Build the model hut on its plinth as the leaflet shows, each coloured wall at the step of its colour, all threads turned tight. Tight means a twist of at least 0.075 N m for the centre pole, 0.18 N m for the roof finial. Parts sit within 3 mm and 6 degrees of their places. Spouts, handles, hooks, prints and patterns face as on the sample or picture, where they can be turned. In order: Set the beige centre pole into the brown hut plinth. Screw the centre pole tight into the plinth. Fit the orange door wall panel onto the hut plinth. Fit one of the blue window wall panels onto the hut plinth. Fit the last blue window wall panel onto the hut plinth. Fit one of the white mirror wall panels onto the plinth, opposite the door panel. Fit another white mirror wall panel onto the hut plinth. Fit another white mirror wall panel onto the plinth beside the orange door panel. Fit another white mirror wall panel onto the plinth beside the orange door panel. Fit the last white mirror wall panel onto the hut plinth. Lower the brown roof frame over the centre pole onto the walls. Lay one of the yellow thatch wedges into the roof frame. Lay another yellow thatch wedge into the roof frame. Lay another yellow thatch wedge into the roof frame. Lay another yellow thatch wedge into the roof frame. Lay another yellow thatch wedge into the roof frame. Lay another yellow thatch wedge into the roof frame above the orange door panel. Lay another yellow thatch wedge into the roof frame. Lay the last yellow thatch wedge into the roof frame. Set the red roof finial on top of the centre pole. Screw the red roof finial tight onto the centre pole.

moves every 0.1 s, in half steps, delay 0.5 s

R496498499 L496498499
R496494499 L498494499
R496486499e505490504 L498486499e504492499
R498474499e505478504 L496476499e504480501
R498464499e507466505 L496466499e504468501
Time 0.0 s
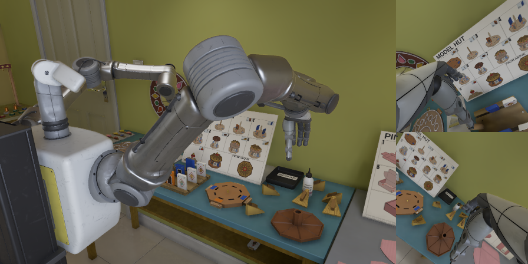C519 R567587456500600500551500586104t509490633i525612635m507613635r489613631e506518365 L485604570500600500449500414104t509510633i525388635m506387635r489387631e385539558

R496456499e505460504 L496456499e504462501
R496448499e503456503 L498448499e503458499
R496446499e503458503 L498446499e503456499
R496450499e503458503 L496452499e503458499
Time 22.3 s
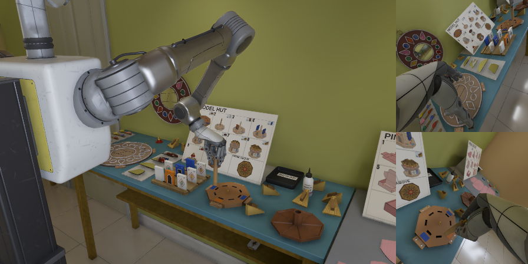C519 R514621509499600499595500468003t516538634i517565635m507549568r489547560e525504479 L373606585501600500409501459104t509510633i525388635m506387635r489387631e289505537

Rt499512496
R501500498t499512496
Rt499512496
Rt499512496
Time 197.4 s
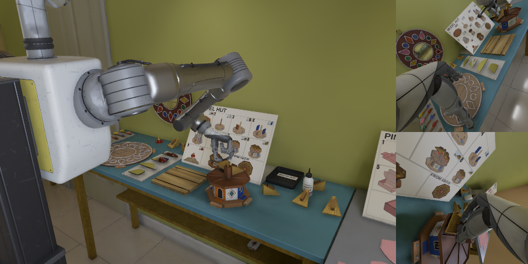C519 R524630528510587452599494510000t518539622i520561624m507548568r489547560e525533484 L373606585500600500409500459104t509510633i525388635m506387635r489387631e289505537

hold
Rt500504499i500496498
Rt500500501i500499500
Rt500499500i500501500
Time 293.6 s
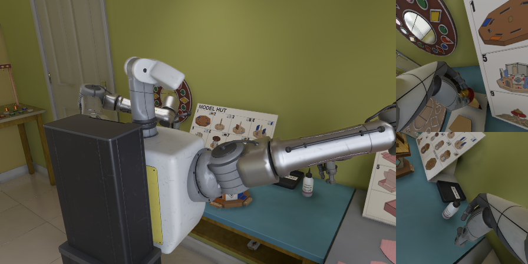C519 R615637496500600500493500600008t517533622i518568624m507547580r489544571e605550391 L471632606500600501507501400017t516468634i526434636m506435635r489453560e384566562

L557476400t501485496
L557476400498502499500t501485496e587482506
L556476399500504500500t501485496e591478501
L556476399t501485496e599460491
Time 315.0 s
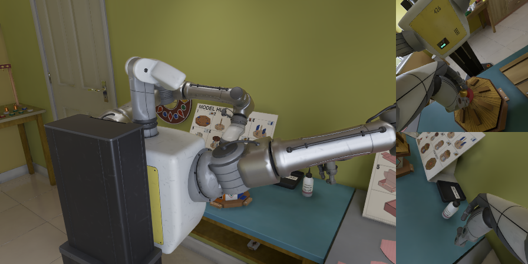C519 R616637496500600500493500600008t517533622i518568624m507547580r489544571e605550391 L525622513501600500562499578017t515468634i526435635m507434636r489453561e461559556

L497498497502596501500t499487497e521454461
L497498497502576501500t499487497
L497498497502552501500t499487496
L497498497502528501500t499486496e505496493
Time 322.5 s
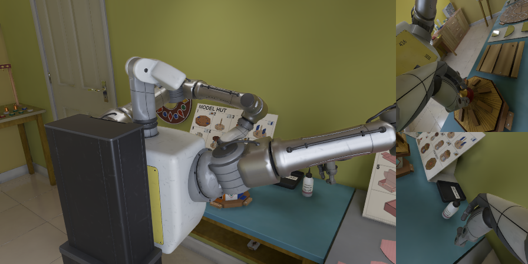C519 R615637496500600500492500600008t517533622i518568624m507547580r489544571e605550391 L526622513501600499598499520017t515468634i525434635m507435635r489454560e473555547

Lt500486496
Lt499488497i499505499m500506498
Lt499486497m500507498
Lt499492498i500503499m500504498
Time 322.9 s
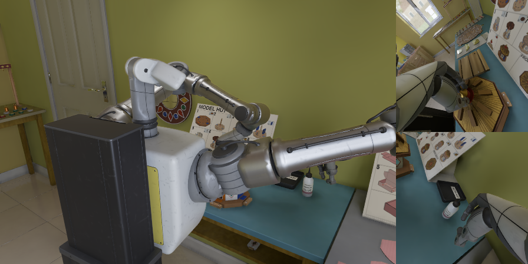C519 R616637495500600500493500600008t517533622i518568624m507547580r489544571e605550391 L526622513500600500592500461018t515468634i525434635m507435635r489454560e477544539

Lt500498499i500501499m500501499
Lt500500499i500500499m500500499
Lt500501500i500499500m500499500
L498498499501498498500
L498496499501494498500i499499500m500499500
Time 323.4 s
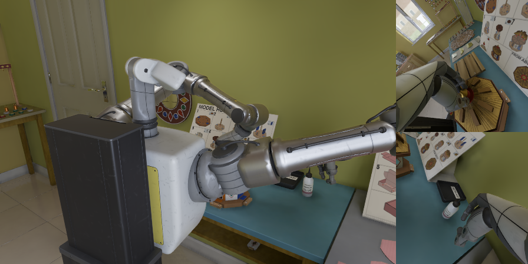C519 R616637496500600500493500600008t517533622i518568624m507547580r489544571e605550391 L526622513500600500586500449018t515468634i525434635m507435636r489454560e477544539

L498496499500490500500t500503500i499496500m500496500
L496496499500476500500t499506500i500491500m500490500r500501504
L496498499500458500500m500490500r500503507
L496498499500432500500t500502500m500494500r500503507e503500499
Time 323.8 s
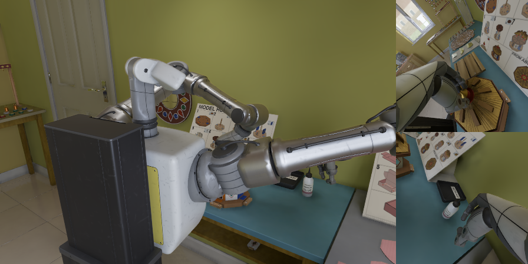C519 R615637496500600500493500600008t517533622i518568624m507547580r489544571e605550391 L525622513500600500586500450021t515470634i526433635m507434635r489454560e477544539

L498498499500408500500r500501506
L498498499500398500500r500500504e484500514
L496500501498396499500r500500503
L498498499498396499500i500500501e462498529
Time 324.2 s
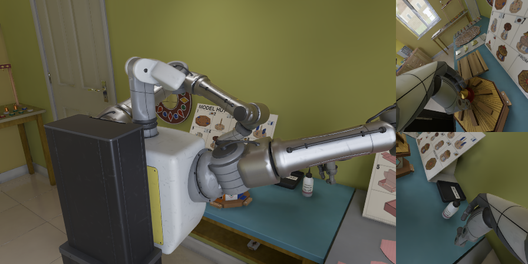C519 R615637495500600500493500600008t517533622i518568624m507547580r489544571e605550391 L525622513500600500593500462032t514475634i525426635m507426636r489454562e477543539

L498498499498396499500e447518547
L498496499500396500500e429542566
L496498501498396499500e416544568
L497498501499396497500e409532559
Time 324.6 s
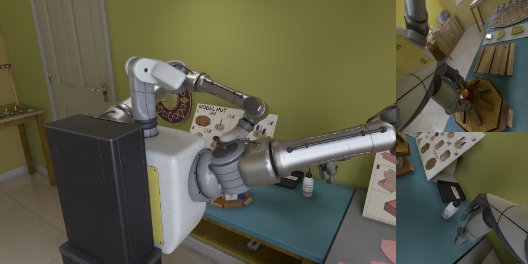C519 R616637496500600500493500600008t517533622i518568624m507547580r489544571e605550391 L526622512500600501596500528036t514475634i526423635m507423636r489457570e475543540

L498498499499396497500
L496498499499396497500e415464518
L496498499499394497500e425428494
L498496499499394497500
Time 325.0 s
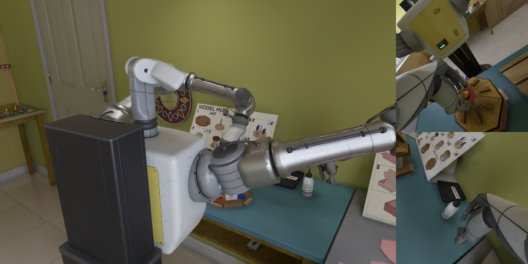C519 R616637495500600500493500600008t517533622i518568624m507547580r489544571e605550391 L526622512500600501557499582036t514475634i526423636m507423636r489457571e464546550

L499496497501398498500e478362426
L497498497501404498500
L498498495501408498500
L496496499501422496500
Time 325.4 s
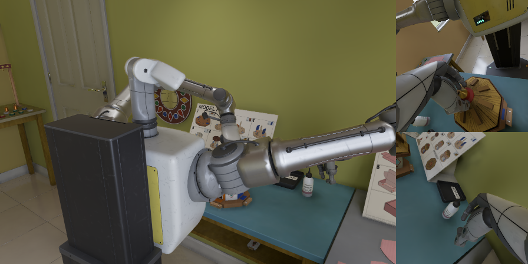C519 R615637496500600500493500600008t517533622i518568624m507547580r489544571e605550391 L526622512499600501483499599036t514475634i526423636m507423636r489457571e446545558

L494494504503438497500e582420325
L494496506503462499500
hold
hold
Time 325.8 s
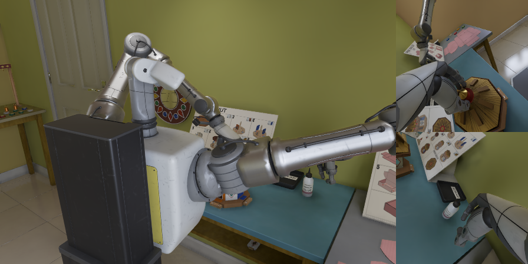C519 R615637496500600500493500600008t517533622i518568624m507547580r489544571e605550391 L526623512498600499415499553036t514475634i526423636m507423636r489457571e441517542

hold
Lt500499500i500503500m500502500
Lt501496500i500506500m500505500
L496500499t501495500i500507500m500506500
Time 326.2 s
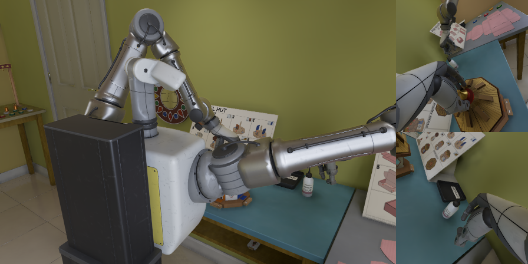C519 R616637495500600500493500600008t517533622i518568624m507547580r489544571e605550392 L526622512500600499402500518036t514475634i526423636m507423636r489457571e456498509

Li500507500m500506500
Lt501496500i500507499m500506499
Lt501496500i500507499m500506499
Lt500499500i500502500m500505500
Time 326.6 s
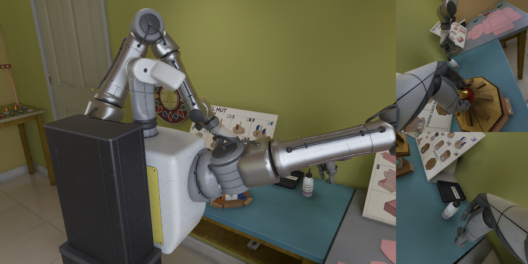C519 R615637496500600500492500600008t517533622i518568624m507547580r489544571e605550391 L526622513500600499401500517035t514475634i526424636m507423636r489457571e457498508

Lt500498500m499500500
Lt501492498i499504499m499502499r500500499
Lt501489497i499506498m499503498r500500497
Lt501490497m500504498
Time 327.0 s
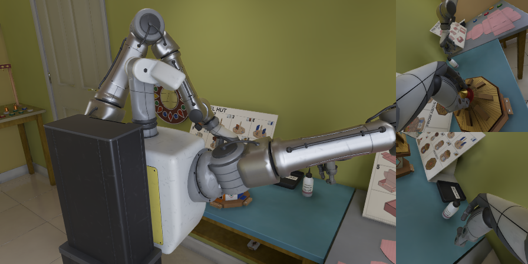C519 R615637496500600500493500600008t517533622i518568624m507547580r489544571e605550391 L526622513500600500401500517022t515470634i526433636m507431635r489457571e457498507

Lt501489498i499507498m500506498r500500497
L498500499t501489498r500500497
L498500499500518500500t501489497r500500497
L497500497500540500500t501488497i498507498r500500497
L497502497498556499500t501488497r500499497
L497502497498564499500t501487496r500499497e408628696
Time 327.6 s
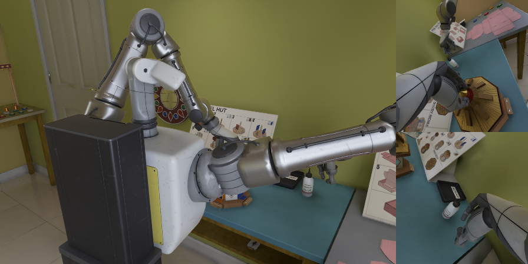C519 R615637496500600500493500600008t517533622i518568624m507547580r489544571e605550391 L526622513500600500401500517018t515468634i526435636m506433635r489457568e457498507

L497500501501570498500t501485496e420672688
L497500501501582498500t501484496r500499498e456692652
L497500501498596499500t501485496i499507497e501680604
L498500499496604501500t501485496i499508497m500505498r500498499
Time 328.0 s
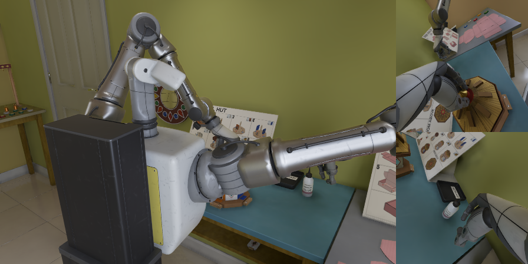C519 R616637495500600500493500600008t517533622i518568624m507547580r489544571e605550391 L526622512499600500405499531018t515469634i526436636m506434635r489457565e452501518

L499500497496604501500t500486496e570602519
L497498497497604501500t500486496i498509497
L497498497499604502500t500487496i498510497e592552480
L497500497499604502500t500487496m500507497e594534468
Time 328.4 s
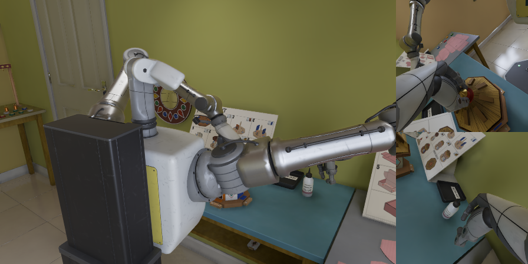C519 R615637495500600500493500600008t517533622i518568624m507547580r489544571e605550391 L526622513500600502441498580017t516468634i526435636m506434635r489455561e437531554

L497500497500606500500t500487496
L497498497502606501500t500487496e582504455
L497498497502604501500t500487496e577492451
L497498497502604501500t499488497i498508497m500505498e565474449
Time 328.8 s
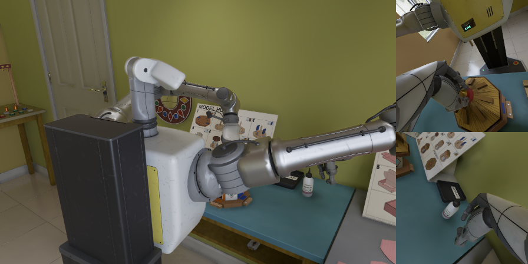C519 R616637495500600500493500600008t517533622i518568624m507547580r489544571e605550391 L526622513501600500513500599017t516467634i526434636m507433635r489453561e448555560

L497498497502604501500t499490498i498507498m500504499e554436439
L497498497502604501500t499488497i499508497e544426437
L497498497502602501500t499486496m500505498e530438447
L497498497502584501500t499486496i499509497e516462467
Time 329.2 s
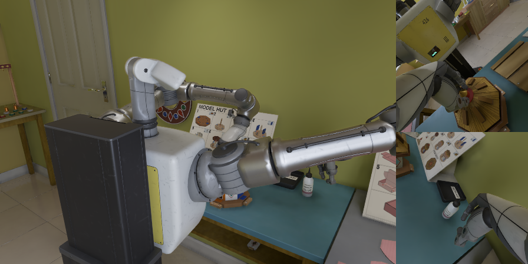C519 R616637496500600500493500600008t517533622i518568624m507547580r489544571e605550391 L526622513501600500579499562017t516468634i526435636m507434635r489453561e465559554

L497498497502562501500t499486496i498508498
L494498498502536501500t499486496
L496498499501514498500t499486496
Lt499486496
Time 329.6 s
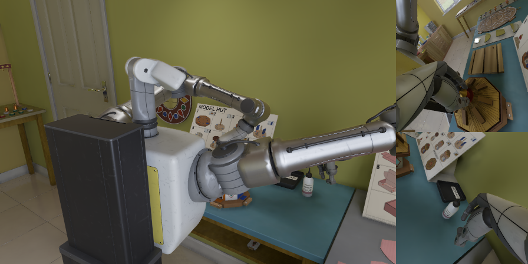C519 R616637495500600500493500600008t517533622i518568624m507547580r489544571e605550391 L526623513500600499600500490017t515468634i526435635m506434635r489453561e476549543

Lt499486496
Lt499486496
Lt499486496
Lt499486496
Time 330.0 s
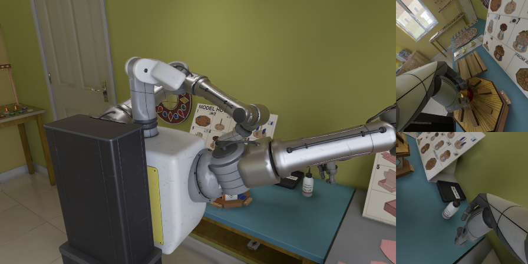C519 R615637496500600500493500600008t517533622i518568624m507547580r489544571e605550391 L526623513499600500588501453016t516468634i526435636m506435635r489453561e477544539

L496498501t498486496
Lt498486496
Lt498486496
Lt498486496
Lt498486496
Lt499492498i499505498m500502499
Lt500499500i500501500m500501500
L496496501500500500500t500501500i500499500m500499500
hold
L498498499500498500500t500500499i500499500m500498500
L498498499500496500500i500498500m500498500
L496496499500486500500t500503500i500495500m500495500
L496496499500472500500t499507500i500490500m500490500r500502505
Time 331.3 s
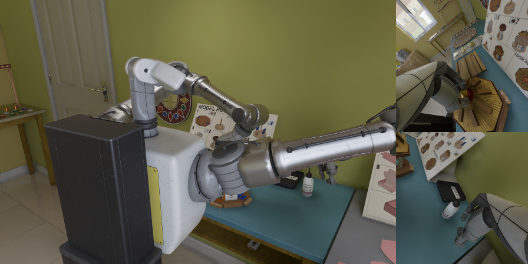C519 R616637495500600500493500600008t517533622i518568624m507547580r489544571e605550391 L525623513500600500588500453018t515469634i526435636m506435635r489453561e477544539

L496498499500452500500t499507500m501492500r500503507e503502499
L496498499500424500500t499503500r500503507
L498498499501406498500t500499500r500501505e490500509
L498498499498398499500r500500504e479496516
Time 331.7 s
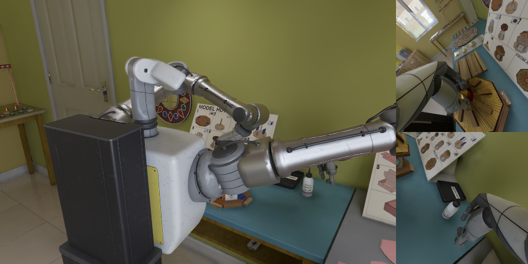C519 R615637496500600500493500600008t517533622i518568624m507547580r489544571e605550391 L525622513500600500590500456022t515471634i526433636m506432635r489453561e477544539

L498498499498396499500
L496498499498398499500t500499500
L496498499498398499500e440528555
L498498499498396499500e424548568
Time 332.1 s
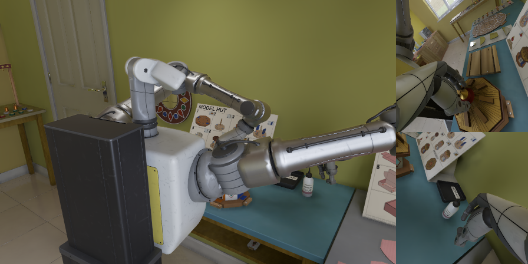C519 R615637495500600500493500600008t517533622i518568624m507547580r489544571e605550391 L525622513500600500599500490038t514478634i526424636m507424635r489457567e477544539

L497498501498396499500e416540563
L497498501499396497500e410518550
L496498499499396497500
L496496499499396497500e419456511
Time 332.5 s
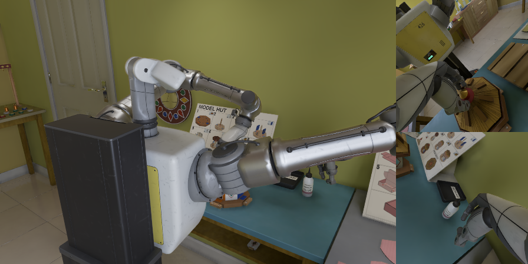C519 R615637496500600500493500600008t517533622i518568624m507547580r489544571e605550391 L525622512500600501573500568036t514476634i526423636m507424635r489457571e470543545

L498498499501398498500e433422486
L499498497501398498500e457386455
L497498497499400497500
L497498497499408497500
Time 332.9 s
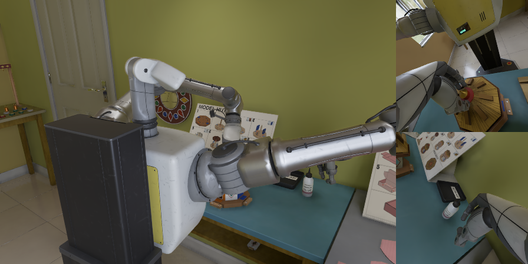C519 R615637496500600500492500600008t517533622i518568624m507547580r489544571e605550391 L526622513500600501504499600036t514475634i526423636m507424635r489457571e452549557

L495498496501416498500
L496494501503428497500
L496494505503442497500
L494498504503468499500
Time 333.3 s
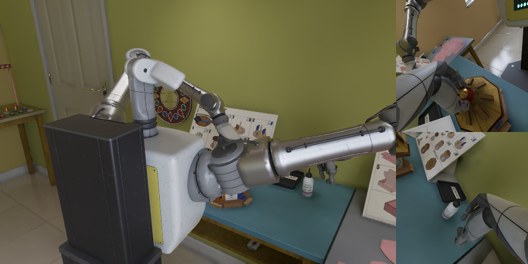C519 R615637496500600500493500600008t517533622i518568624m507547580r489544571e605550391 L526622513499600500433499575036t514475634i526423636m507424635r489457571e439532553

L494500504
hold
hold
hold
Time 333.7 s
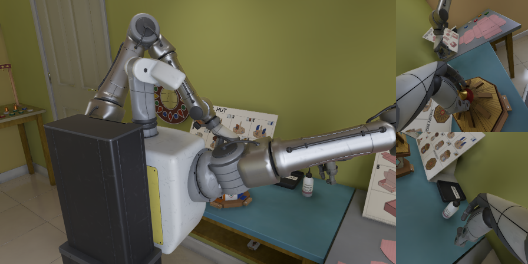C519 R616637495500600500493500600008t517533622i518568624m507547580r489544571e605550391 L526622512499600499405500531036t514475634i526423636m507424635r489457571e451501519

L497498497
L497498497
hold
hold
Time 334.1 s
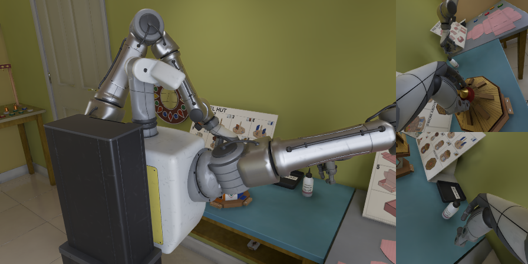C519 R615637496500600500492500600008t517533622i518568624m507547580r489544571e605550392 L526622513500600499401500517036t514475634i526423636m507424635r489457571e456498509

hold
Lt500497500i500505499m500503500
L498500499t501496500i500506499m500504500
Lt501496500i500506500m500504500
Lt501496500i500504500m500504500
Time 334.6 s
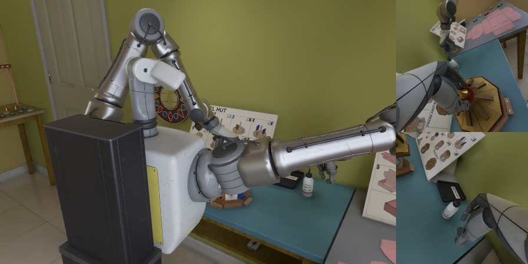C519 R615637495500600500493500600008t517533622i518568624m507547580r489544571e605550391 L526622513500600500401500517036t514475634i526423636m507424635r489457571e457498508

Li500504500m500504500
Lt500497500i500505500m500504500
Lt500502500i500504500m500504500
Li500505500m500504500
Li499500500m500504500
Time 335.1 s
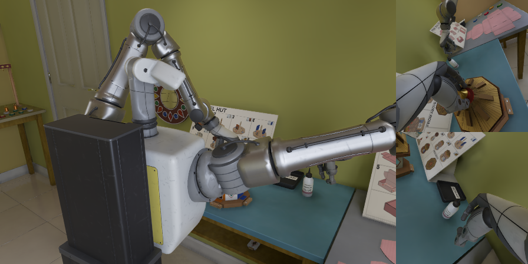C519 R615637496500600500493500600008t517533622i518568624m507547580r489544571e605550391 L526622513500600500401500517026t515471634i526430635m507428635r489457571e457498508

L496500499t500495499i499502499m500501499
Lt501487497i499505498m500504498r500500498
Lt502480495i499509497m499507497r500500497
Lt501484496r500500497
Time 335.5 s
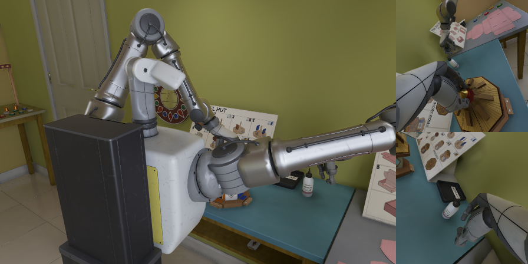C519 R615637496500600500493500600008t517533622i518568624m507547580r489544571e605550391 L526622513500600500401500517022t515471634i526434636m507433635r489457571e457498508

Lt501488497i498507498m500506498r500500497
L497500497500512500500t500489497r500500497
L497502497500534500500t500488497r500500497
L497504497500554500500t501487497r500500497
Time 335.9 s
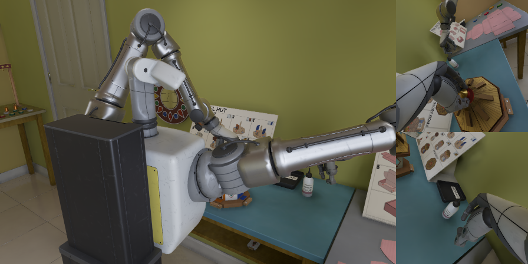C519 R615637496500600500493500600008t517533622i518568624m507547580r489544571e605550391 L526622513500600500401500517019t515469634i526435635m507434635r489457570e457498508

L497504497498570499500t501484495i499508497m499506497r500499497e412622698
L496504499498578499500t501481494i499508497m500506497r500499497
L497502501500588500500t501480495e446700668
L497500503501602498500t501481495m500507498r500499498e495688613
